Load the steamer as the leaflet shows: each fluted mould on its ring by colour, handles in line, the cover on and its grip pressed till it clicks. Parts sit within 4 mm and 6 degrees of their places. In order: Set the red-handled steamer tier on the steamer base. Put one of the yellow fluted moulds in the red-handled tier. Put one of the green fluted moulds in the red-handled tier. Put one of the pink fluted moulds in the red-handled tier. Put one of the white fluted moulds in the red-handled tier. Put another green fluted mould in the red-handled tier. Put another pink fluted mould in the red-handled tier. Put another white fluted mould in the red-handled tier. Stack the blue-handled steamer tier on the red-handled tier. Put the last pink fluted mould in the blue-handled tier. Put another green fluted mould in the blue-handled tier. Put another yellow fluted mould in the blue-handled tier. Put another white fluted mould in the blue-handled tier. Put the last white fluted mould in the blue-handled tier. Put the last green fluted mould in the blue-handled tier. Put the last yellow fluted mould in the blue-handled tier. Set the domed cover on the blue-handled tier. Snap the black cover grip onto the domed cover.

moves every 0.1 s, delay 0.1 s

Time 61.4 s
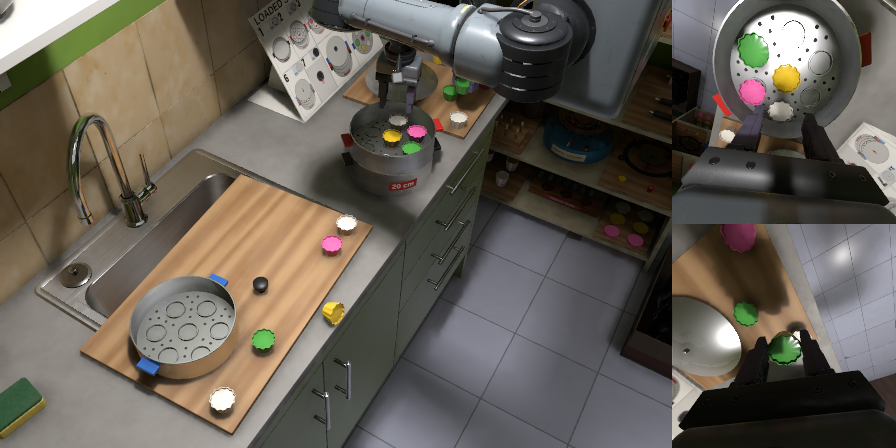C548 R572752600500600500575500434044e618643640 L527741559500600500405499532053e494638499

R460482475500464500500 L477506448500506499500
R459488476500464500500 L476511447500507499500e477498453
R459491475500464500500 L475513447499507500500e481496454
R460491476500464500500 L476513447500507500500e485498453
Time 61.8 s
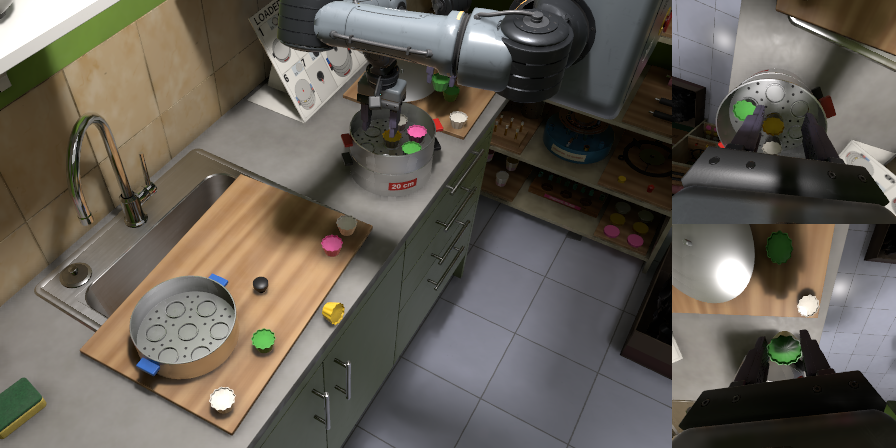C548 R554745589500600500599500484044e596639634 L517743535500600500409500541053e483637478

R459490475500464500500 L476513447500507500500
R457490474500465500500 L476513447500507500500
R454490473500466500500 L476513448500507500500
R451492471500467500500 L476513448500506500500e499506442
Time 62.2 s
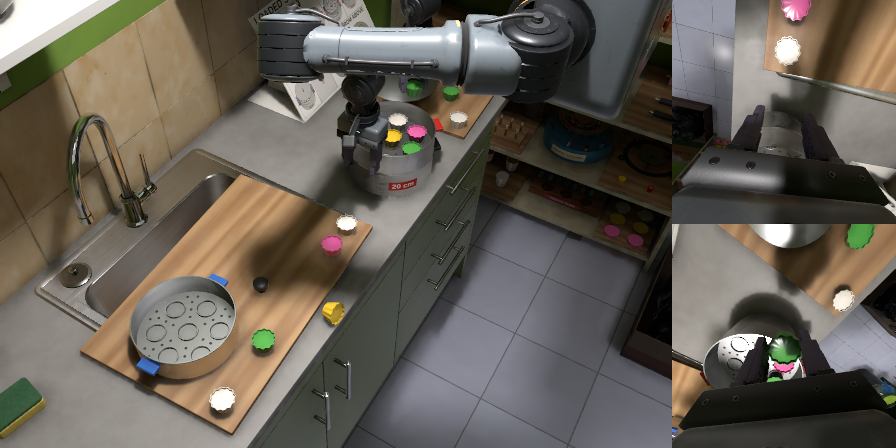C548 R536740577500600500592500538044e577636623 L506749512500600500414500551053e479637454

R455498472500472501500 L477517450500505500500e504513443
R462506477500482501500 L478522453500505500500e509520445
R476512486500491500500 L483527461499504500500
R489513493 L488529474
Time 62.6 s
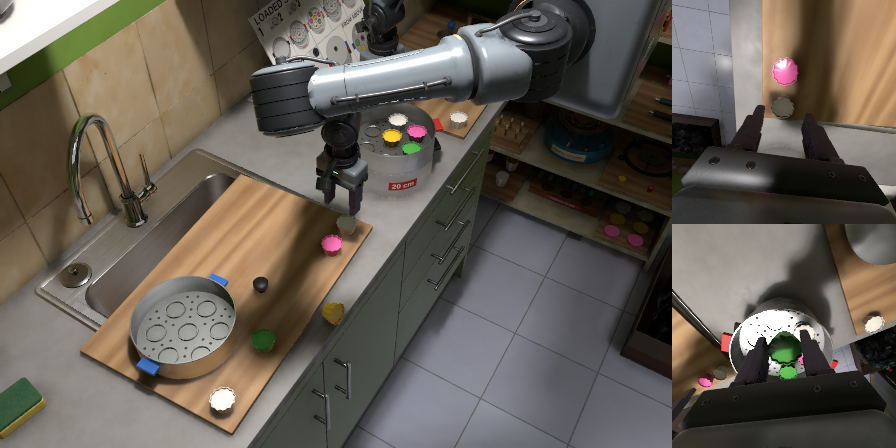C548 R517741566500600500573500568044e563636610 L496757490500600500418500558053e482644432

R498511500 L494526488e505517491
R501505502500500501500 L498519495e504515494
L499511498e502508497
R499499500500500500500 Le501504499
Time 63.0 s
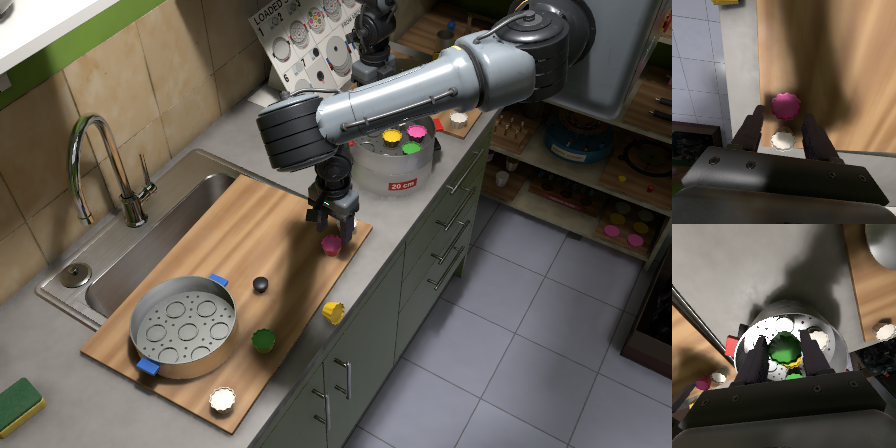C548 R516745565500600500572500569044e563638609 L494767485500600499419500558053e483650429

hold
hold
hold
R500506500 L500508502501500500500
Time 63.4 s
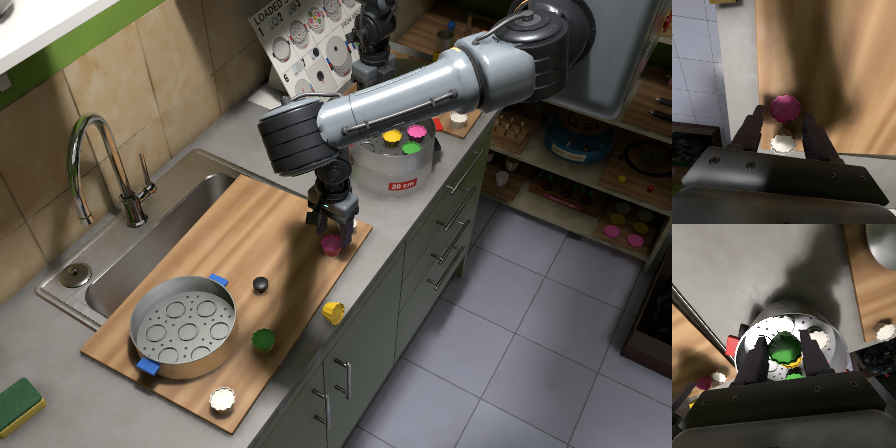C548 R516745565500600500572500569044e563638609 L494768485500600499419500558053e484650429

R500513500 L500515502
R501522499 L500516501
R500527500e495514492 L500513500
R500524500 L500508499500501500500
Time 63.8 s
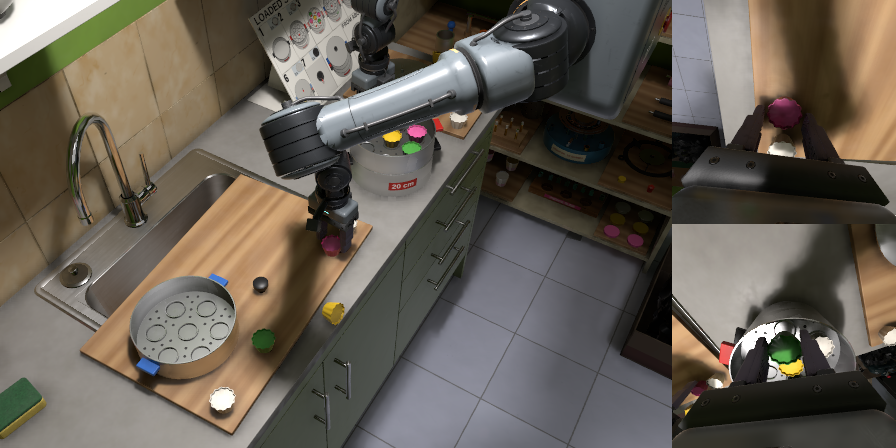C548 R516753565500600500572500569044e561643607 L493774486500600500419500558053e484654431

R500517500
R500511500 L499500501500500500500
R500507500
R500503500
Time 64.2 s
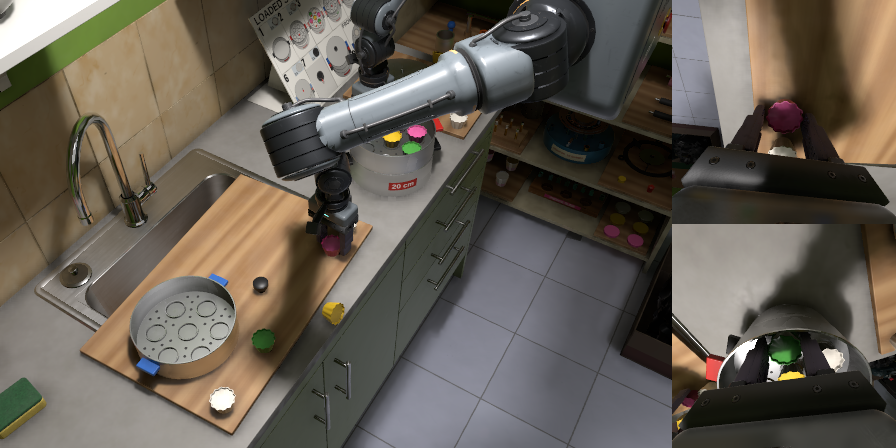C548 R516759565500600500572500569044e561647605 L493775486500600500419500559053e484655431

R500501500
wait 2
R500500500500500500510 L500500500500500500460
R500500500500500500509 L500500500500500500460
L500500500500500500460
L500500500500500500460
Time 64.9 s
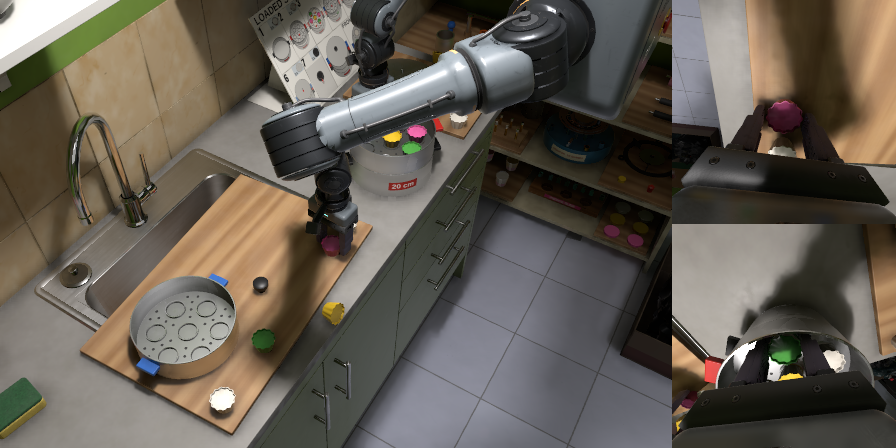C548 R516759565500600500572500569044e561647605 L493775486500600500419500559045e484655431

L500500500500500500490
L500500500500500500490
R500496500 L500495500500500500490
R500489500 L501486501
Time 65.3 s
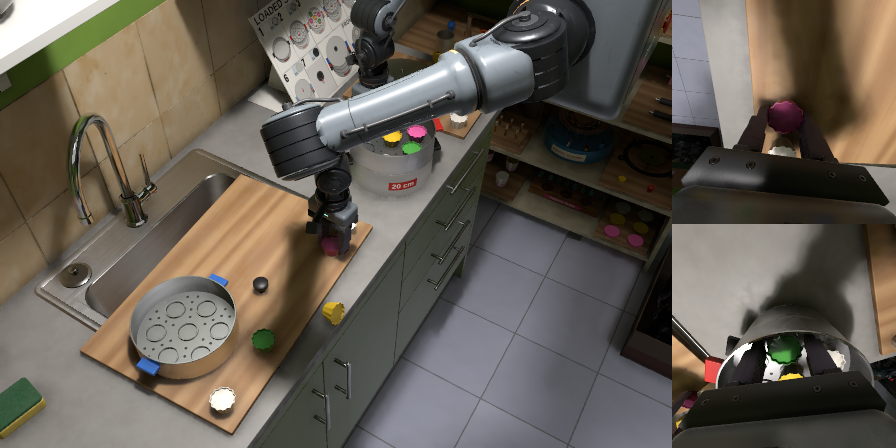C548 R516759565500600500572500569053e561646605 L493775486500600500419500559044e484654431

R502479501 L501472505
R506468503500501500500 L503457511500502500500e496478499
R518468508500505500500 L507450523500504500500e493475511
R534478515500511499500 L512454537500506500500e491479528
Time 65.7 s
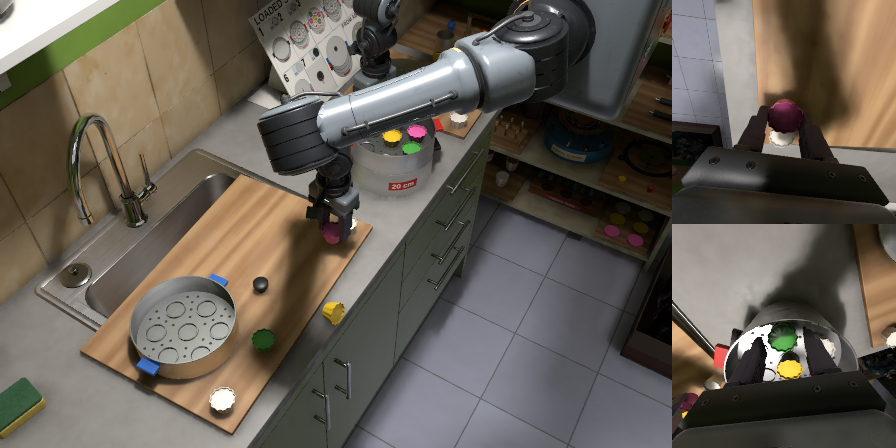C548 R517750566500600500573501569053e563641609 L494763488500600501420499560044e483648429

R547490520500517499500 L517464549499508499500
R552498523500521500500 L519476557499509499500
R554503523500524500500 L519484560500509500500
R556504523500526499500 L520488561500509500500e503497565
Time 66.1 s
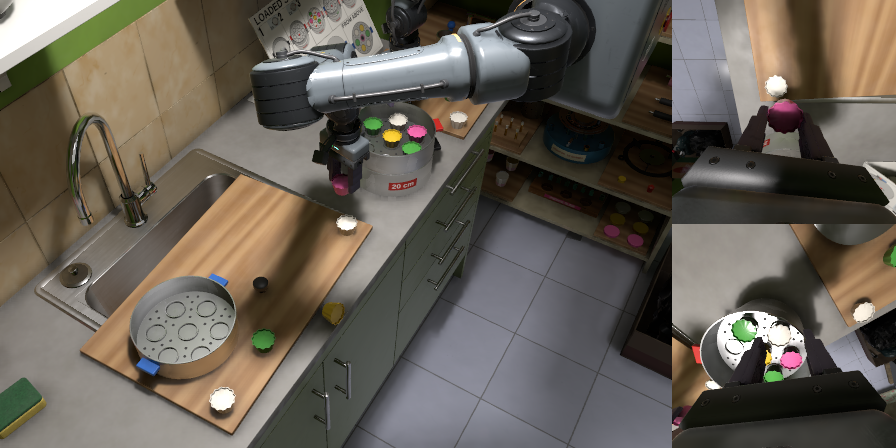C548 R538744575499600500589501545053e582639626 L501746511500600500428500570044e479642454

R555507522500525499500e546503526 L520490562500509500500e508496564
R553511523500523500500 L520491562500508500500e513498561
R547521520500519500500 L518493556501507500500e516500554
R540534516500513499500 L516498548501505500500
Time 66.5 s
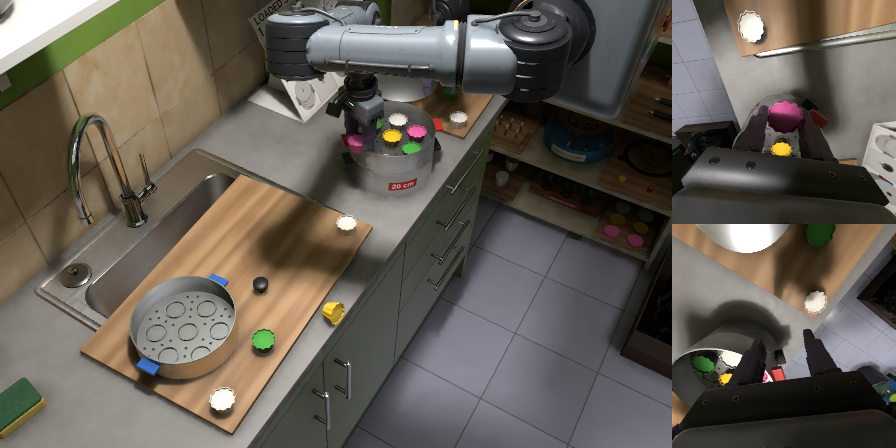C548 R560747584500600500599500513053e598640635 L509742535500600500437500577044e483641475

R527540510500508500500 L510504533500503500500
R515538506 L505509516
R506531503e505520497 L501509504
R501520500e504517497 L499505500
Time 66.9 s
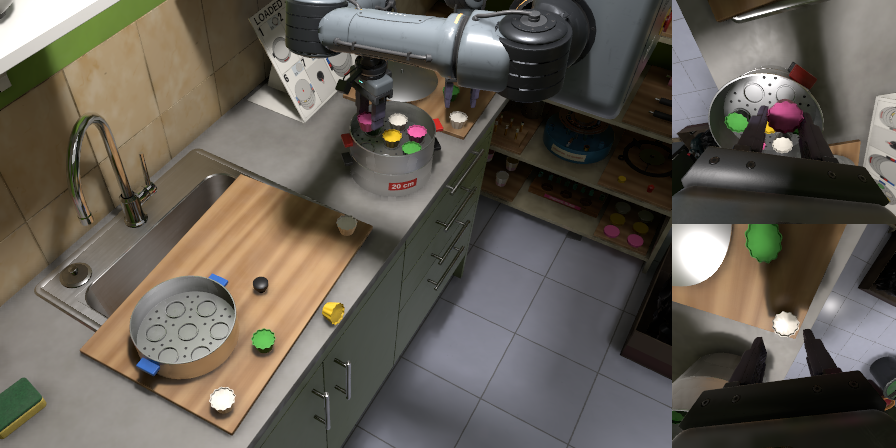C548 R573765589500600500600500500053e609651636 L514744551501600500441500581044e489644490

R500510500e503510498
R500504501e501504499
Re501501500 L500500500
hold
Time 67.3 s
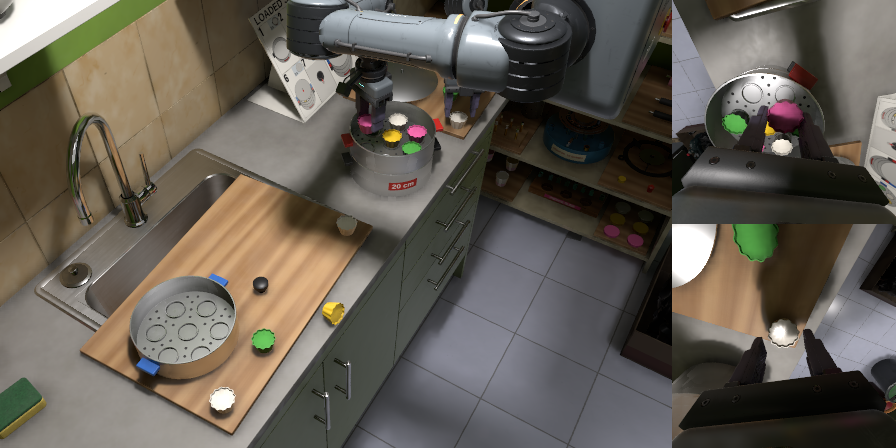C548 R573769590500600500600500500053e610654636 L514744551500600500441500581044e489644489

hold
R500503500 L500510500
R500508501 L500521500
R500513501 L501528500
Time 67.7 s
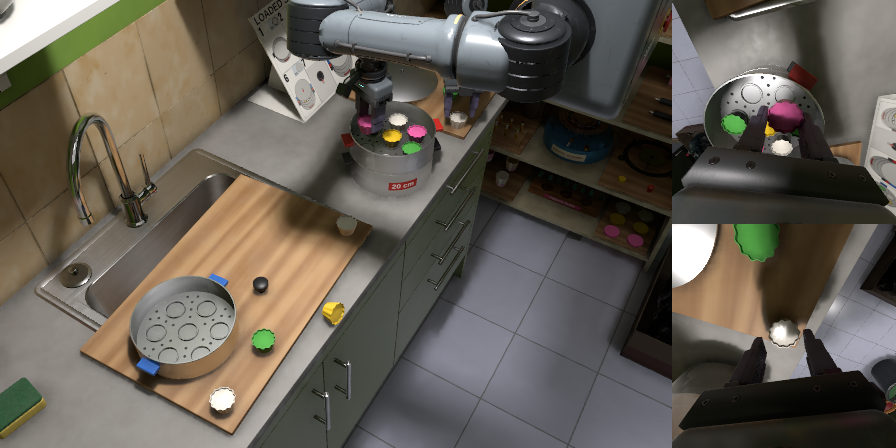C548 R573770590500600500600500500053e610655636 L514748551500600500441500581044e489647490

R499514500 L500530500
R500511500 L500522500
R500507500 L500512500
R499504500500500500500 L500505500
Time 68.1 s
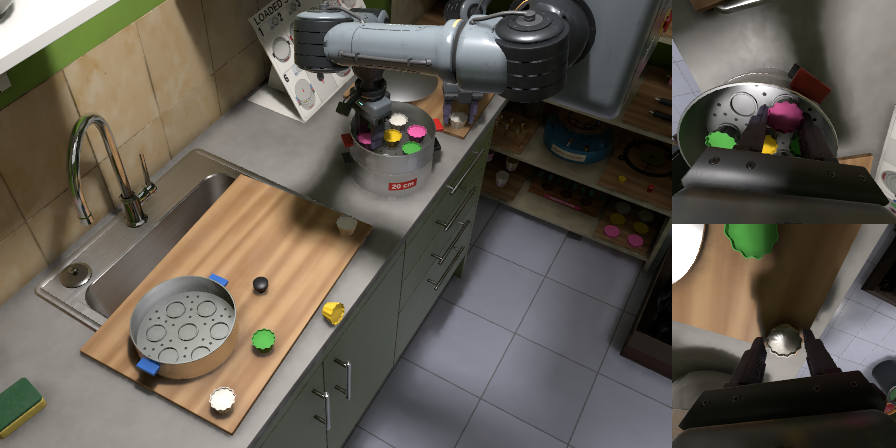C548 R573776590500600500600500500053e609658635 L514758551501600500441500581044e491653491

hold
hold
hold
R500499500500500500460 L500501500500500500510
R500499500500500500460 L500501500500500500509
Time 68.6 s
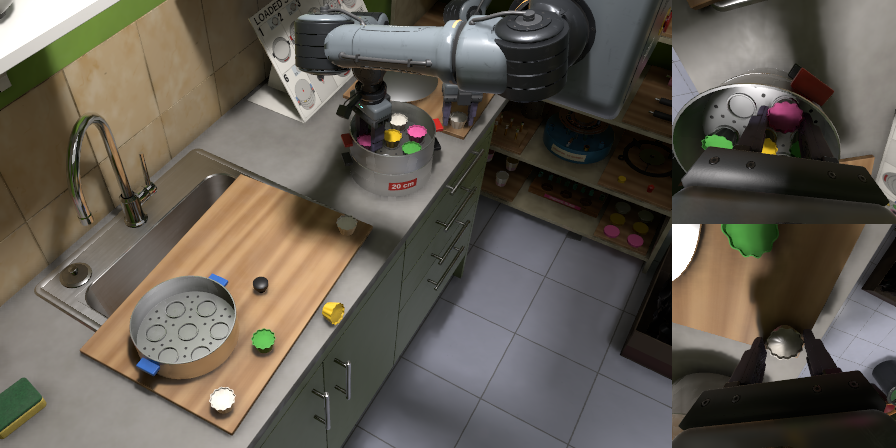C548 R573776590500600500600500500053e609658635 L514759551500600500441500581044e491653491

R500500500500500500460
hold
R500500500500500500460
R500500500500500500490
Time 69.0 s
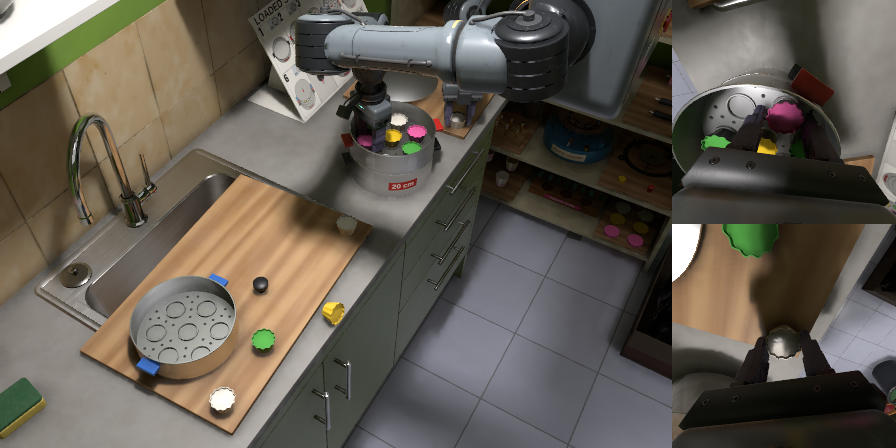C548 R573776590500600500600500500044e609658635 L514759551500600500441500581053e491653491

R500498500500500500490 L500494500
R500493500500500500490 L500485500e497488500
R499485500 L497474497
R498475499 L495465491
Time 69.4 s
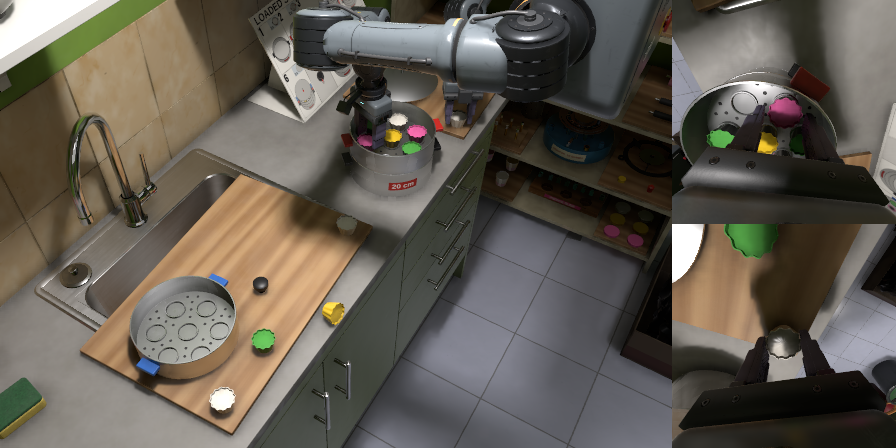C548 R573774590500600500600500500044e609657635 L514755551500600500441500581053e491651491

R496466495 L488469477500499500500
R493460492500502499500 L478483460500498500500
R488459487500503499500e486480501 L471496446499496500500e480491447
R483461482500504500500e476481497 L468503441499495500500e484492440
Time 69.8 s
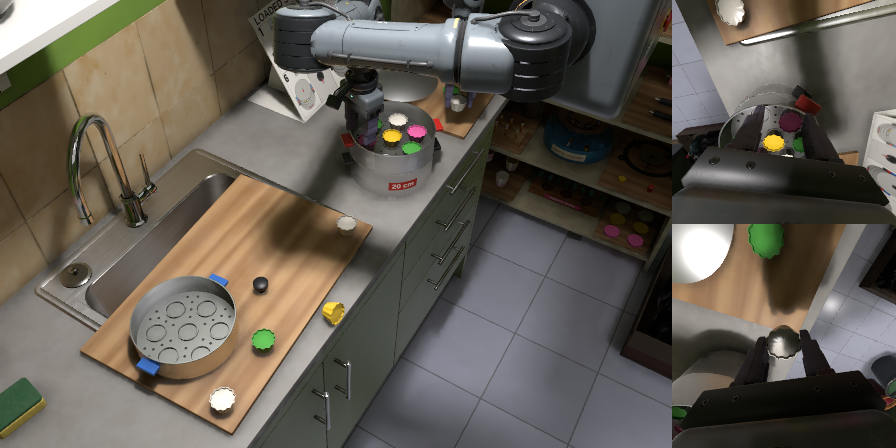C548 R569756586500600500600500497044e608648637 L505744534500600500438500579053e482642473

R478467477500505500500 L468505440500495500500e489495438
R474474473500505499500 L468505440500494500500e494495437
R470481469500505499500 L468505440500493500500e500497439
R468488467500505500500 L468505440500493500500e505497439
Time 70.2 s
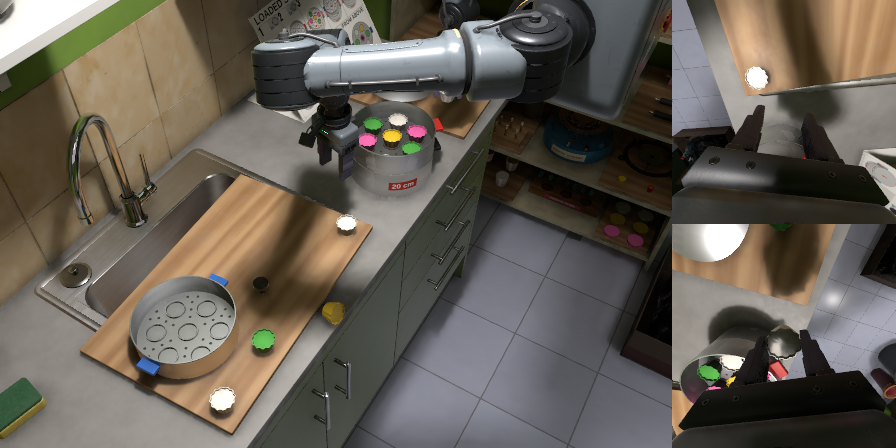C548 R558744575500600500599500490044e592644632 L491746508500600500431500572053e479640445

R468492466500505500500 L468505439500493500500e509495442
R468493466500506500500e456492472 L468505440500493500500
R468493467500506500500e457487468 L468505441500493500500
R467493467500505500500 L467505441500492500500
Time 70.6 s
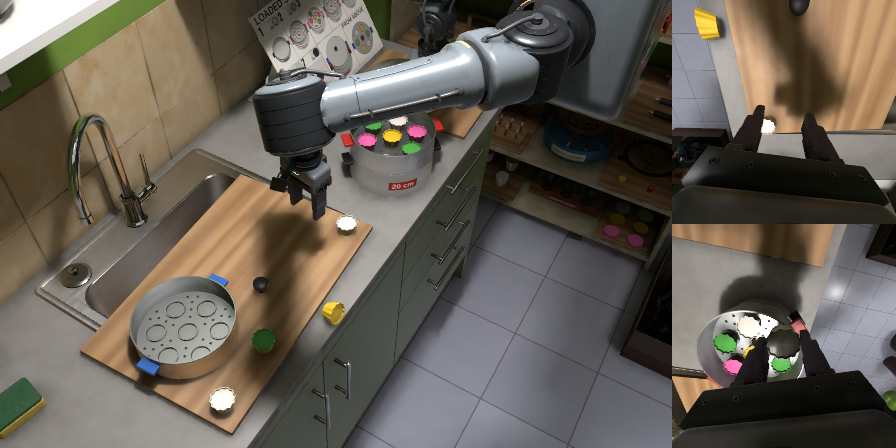C548 R544740560500600501598500481044e573641619 L477748481500600500424500565053e485637420

R468495466499505500500 L469506440500492500500
R468495466500505500500e469493466 L469505440499493500500
R469497468500504501500e471488465 L468504441499493500500
R471501471500503501500e476497466 L467504441500493500500
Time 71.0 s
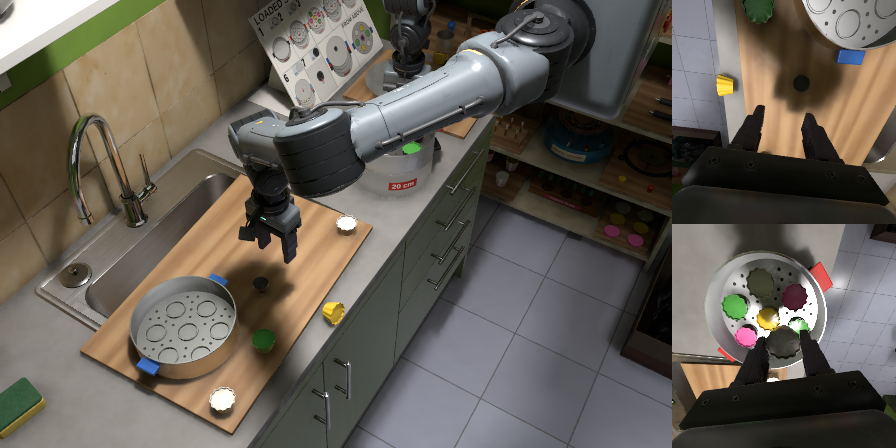C548 R530738545500600500597500474044e559638604 L463751454500600500417500555053e493637404

R478507477e484505474 L468506441500494500500
R486513484e490509481 L469506440500495501500e513506483
R492514493 L471507446500496501500
R497511497 L475510452500496500500
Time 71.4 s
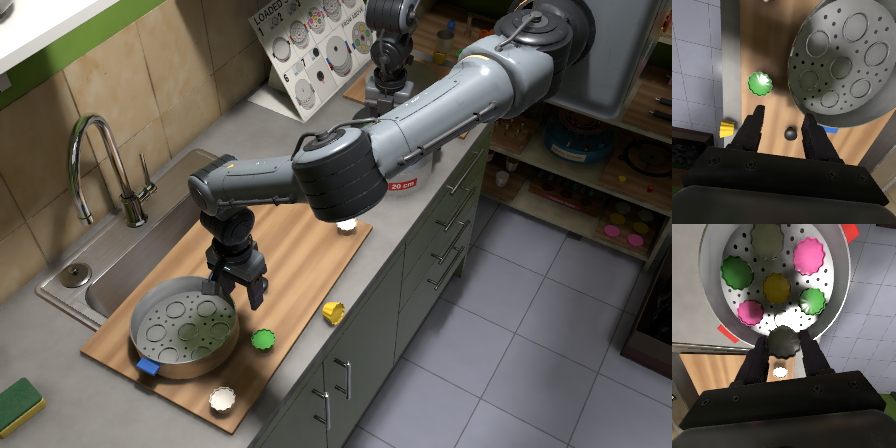C548 R523743537500600500596500473044e554642595 L449754428500600500413500548053e499639397

R499506500 L482512468
R500502501 L492514484
L497511496
L499505500
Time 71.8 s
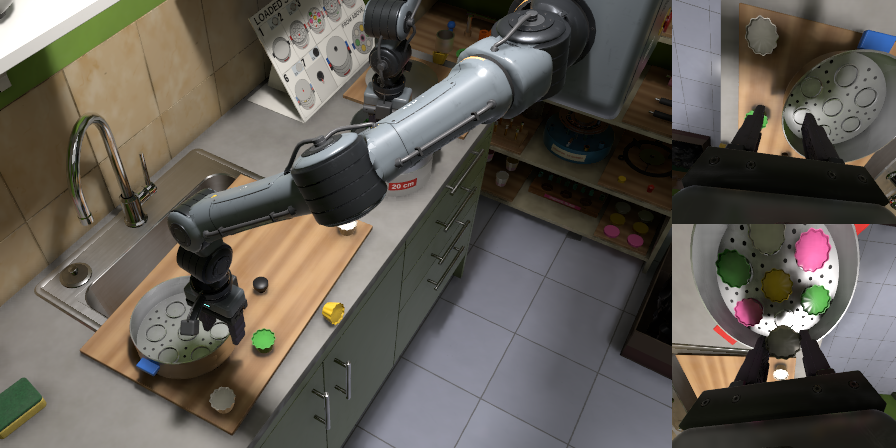C548 R523745537500600500596500473044e554643595 L444759419500600501412500547053e497641399

L500501500
hold
hold
R501510500 L501508501500500500473
R501521501 L502517501
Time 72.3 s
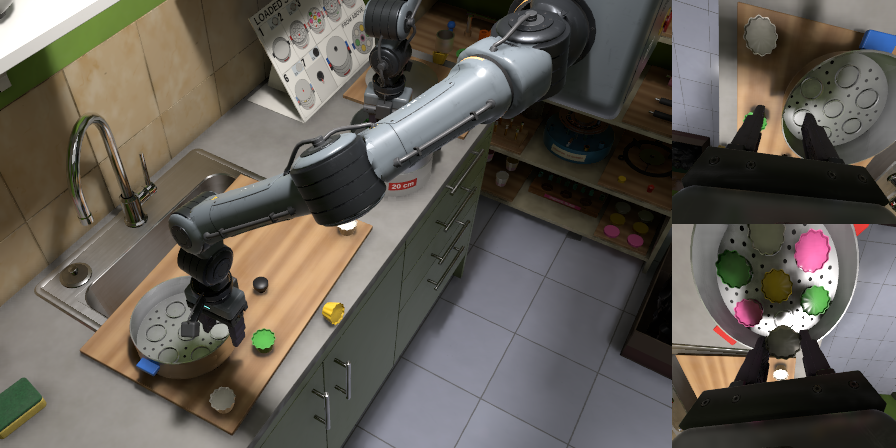C548 R522745537500600500596500473044e554644595 L444759419500600500412500547053e497642399

R502529500 L502526501
R500530500500500500500 L501531500
R500522500 L500526500499500501500
R500512500 L500516500
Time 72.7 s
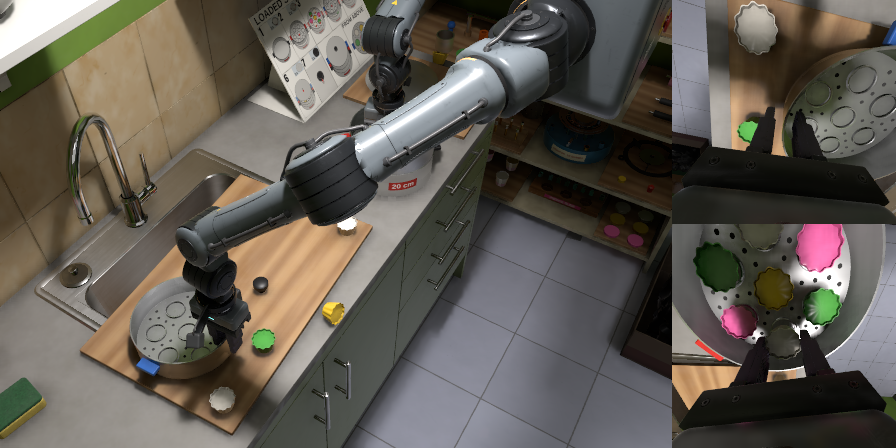C548 R523757537501600500596500473044e554651592 L445771419500600500412500547026e494648405

L499507500
R500501500
hold
hold
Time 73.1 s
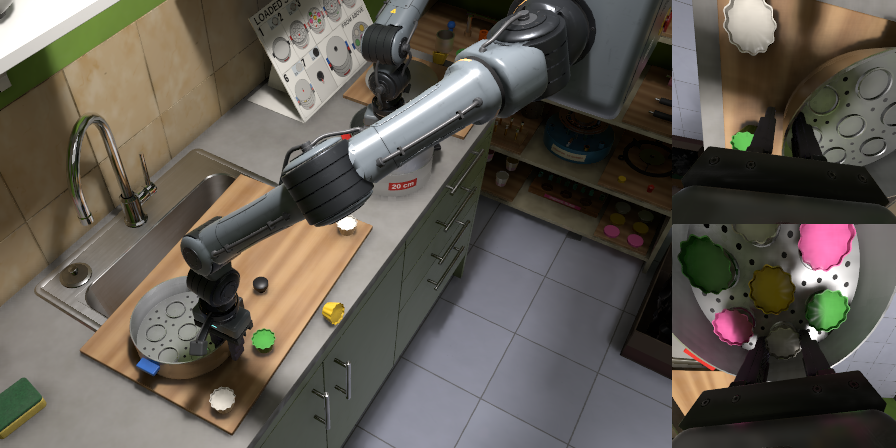C548 R523759537500600500596500473044e554652592 L445774419500600499412500547026e494649406

R500500501500500500510 L500500500500500500474
R500500501500500500509
R500500500
hold
hold
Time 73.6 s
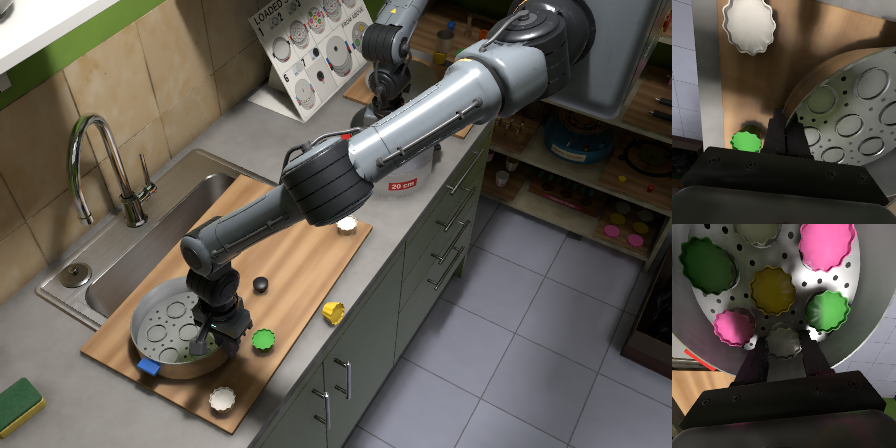C548 R523759537500600500596500473053e554652592 L444774419500600499412500547006e494649406

hold
L501499500
R500496500 L501492501
R501489500 L503483504
R501479502e499485505 L508473513501502501500
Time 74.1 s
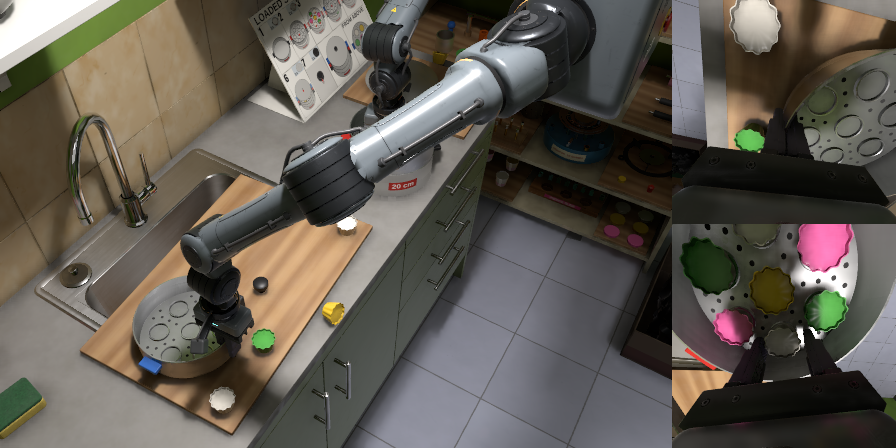C548 R523757537500600500596500473053e554651593 L446771420501600499412501547006e495647404

R503471505e500478509 L517466521501504501500
R508466511 L526469530501505501500e510482482
R514466518 L531476537501507501500
R520475526 L534483541501508500500
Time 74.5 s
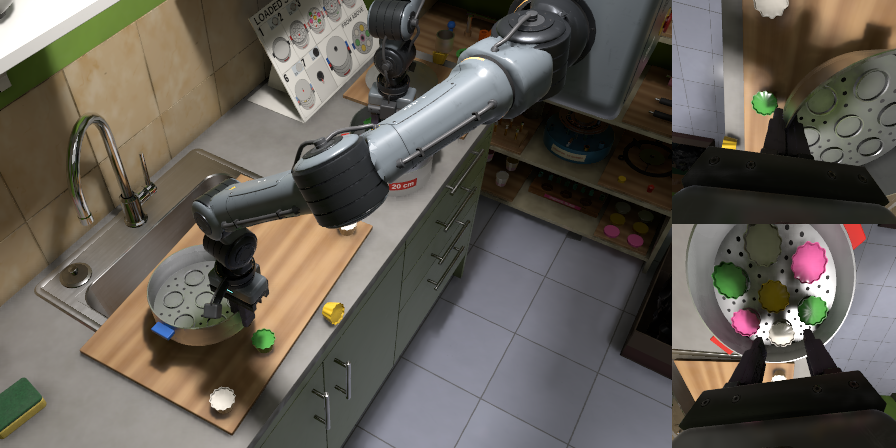C548 R526745541500600500596500473053e555643597 L454759430500600499415501552006e498641398

R525487532 L535487540501508500500
R527497535 L534488540501509501500
R528505536 L533488539501510501500
R529509536 L532488540501511500500
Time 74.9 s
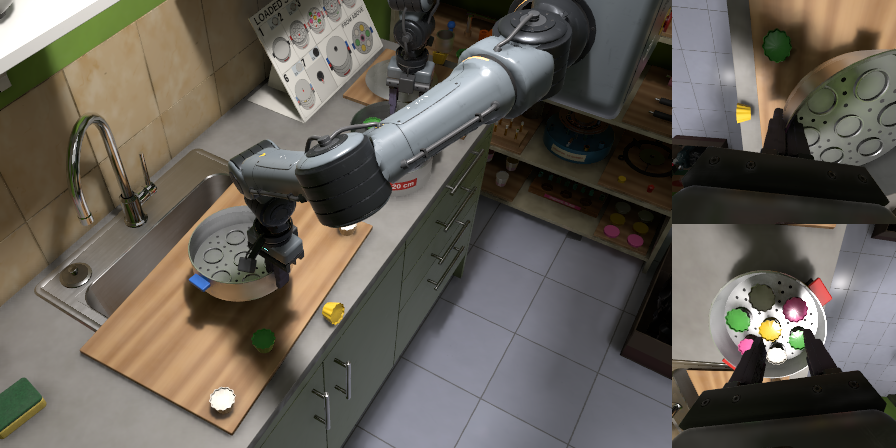C548 R538740557500600500596500473053e568638615 L472753450500600499424500565006e498639397

R528511536e532500528 L532489540501511500500e488498515
R528512537e533500525 L532488539501510500500
R528511536e536500525 L531488539501511500500
R528511536500499500500 L531488540501511500500
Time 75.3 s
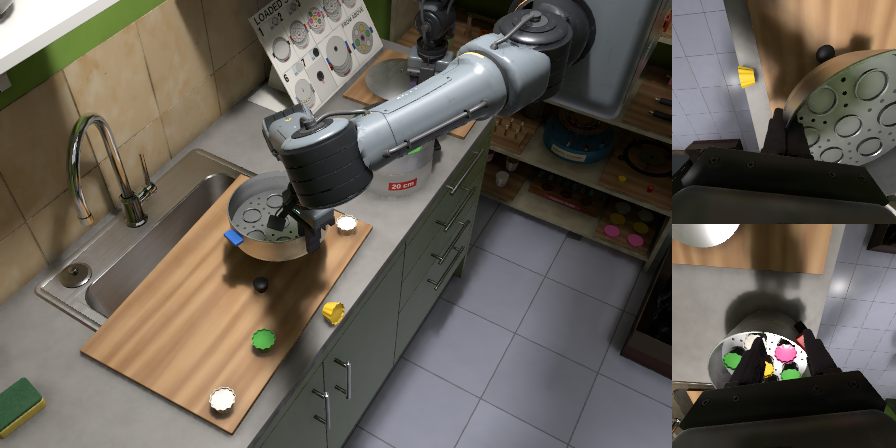C548 R551745573500600500596500473053e584638628 L486748467500600499436501576006e492639406

R528511537 L531488541501511501500
R529511536 L531488540501511501500
R528511536 L531488541501511500500
R528511536e550508514 L530488542501511500500e484499546
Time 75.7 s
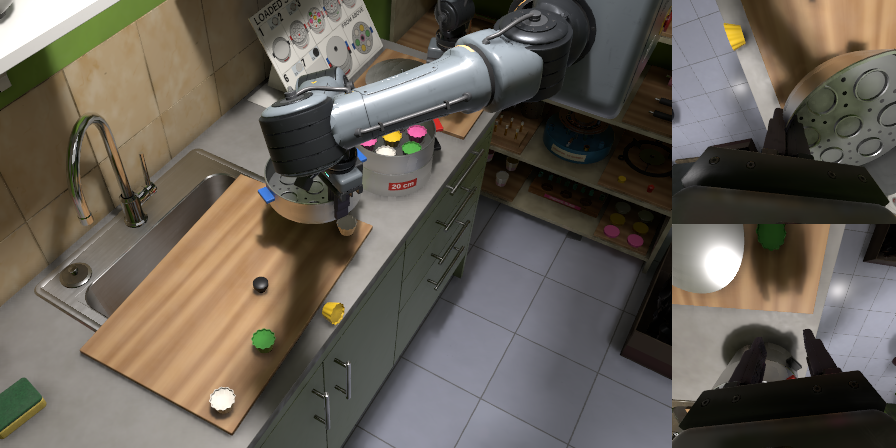C548 R564750590500600500596500474053e603639637 L500743485500600498449501586006e484640423

R528511537 L530488542502511500500e487497549
R528511536e549506507 L531487542502510500500
R528510536e550505504 L532487542501509501500
R529510537e546502501 L532488543501509501500
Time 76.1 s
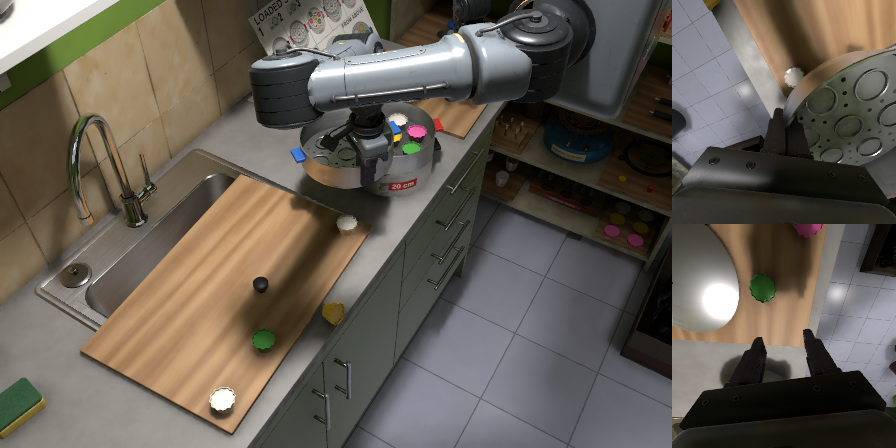C548 R576755606500600500596500474053e626642640 L514738503499600498463501593006e479639448

R528511537 L532489545502508500500e503489561
R527512536500500500500e538502497 L532490544502507500500e509487561
R527512535e537505495 L531493542502506500500e513496555
R527512532 L528502534502505500500e514505544
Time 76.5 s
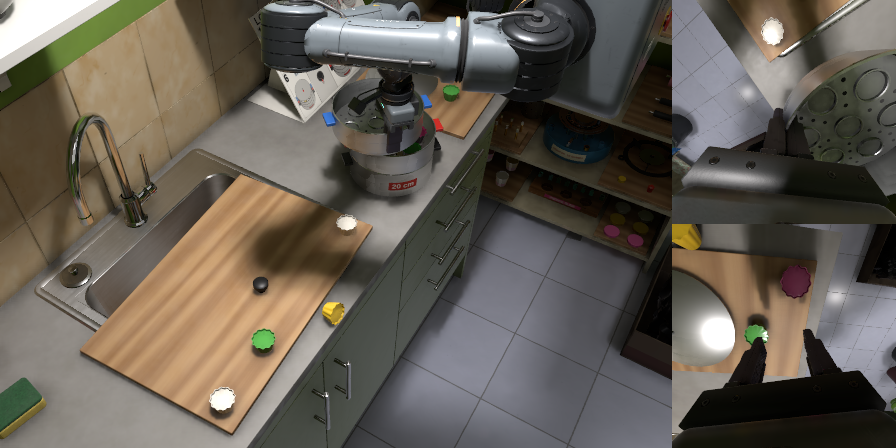C548 R589760622501600500596499474053e643643639 L528735523499600499473501596006e482636475

R522512529 L520510526
R516514522 L510513515
R511514514 L503511505
R506512506 L499505500
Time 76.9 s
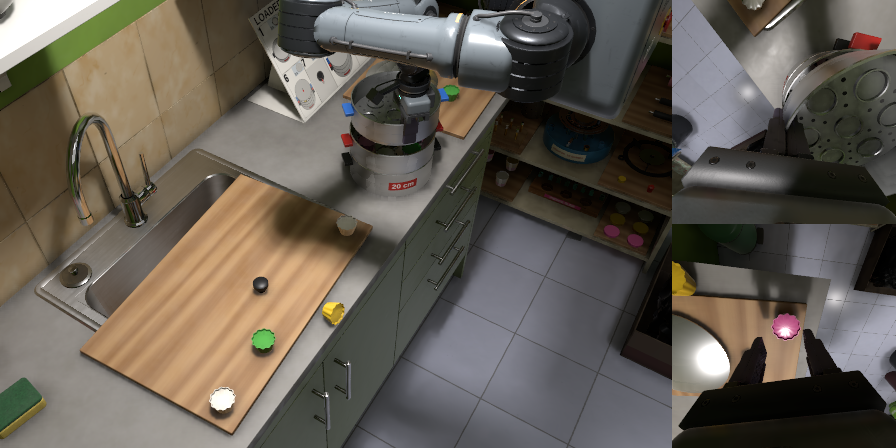C548 R597766632500600500596500474053e648643638 L534740530500600499476501597006e486640485

R501509502
L499499500
hold
hold
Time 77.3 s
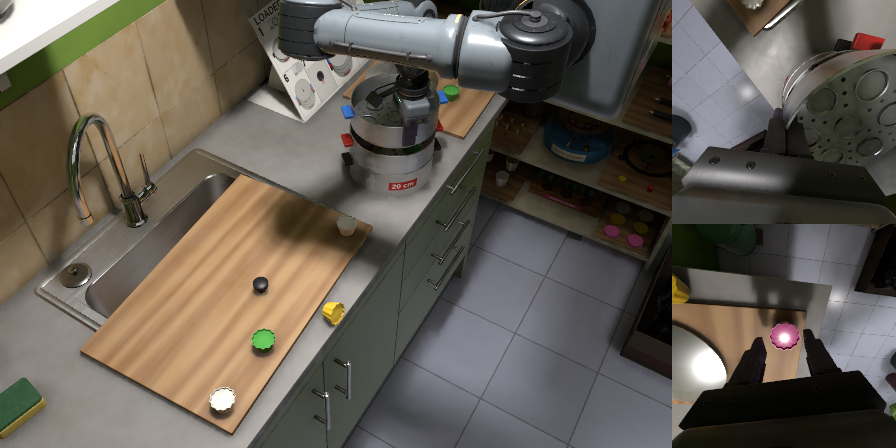C548 R597769633500600500596500474053e647644638 L534740530500600499475500597006e486641484

R500504500 L500506501502500501500
R500509500 L499512502503499501500
R500513499 L500512501
R499515500 L499509501
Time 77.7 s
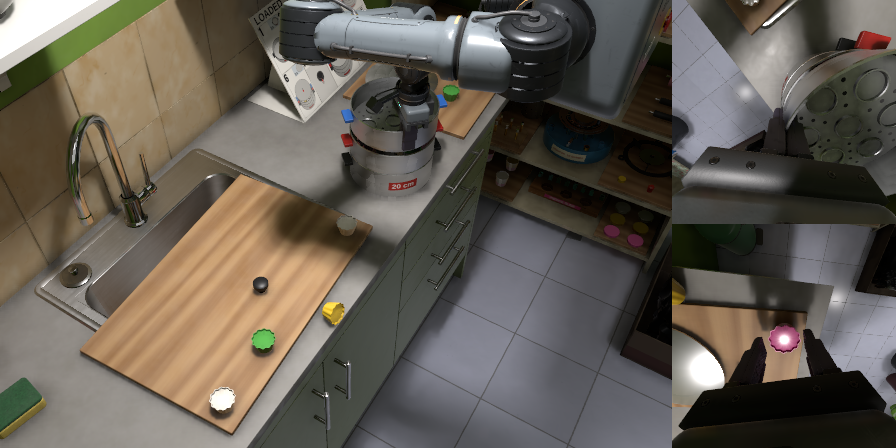C548 R597772632500600500596500474053e645646638 L534745530499600501475499597006e486644484

R500513500 L500507501
R500508500 L500505501502500501500
hold
hold
